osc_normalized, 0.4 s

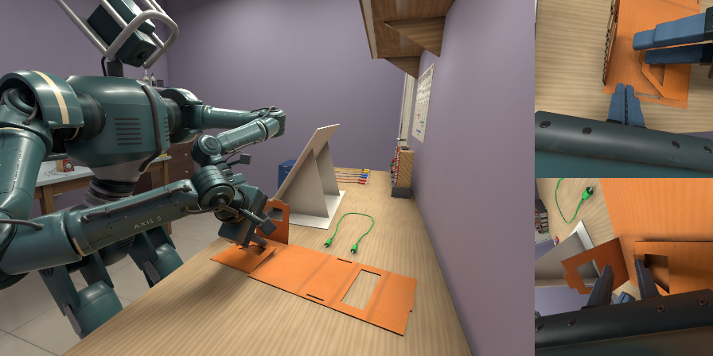R 476 -31 43, 13 75 -64, -11 -63 -77, 32. L 412 3 41, 58 -10 -81, -16 -99 0, 1. Base. Camera 719 -581 303, -39 90 -22, 92 40 2

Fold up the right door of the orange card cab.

[0.000, 0.000, 0.000, 0.000, 0.000, 0.000, 0.42, -0.078, 0.178, 0.211, 0.058, 0.339, 0.009, 0.42, 0.000, 0.000, 0.000]
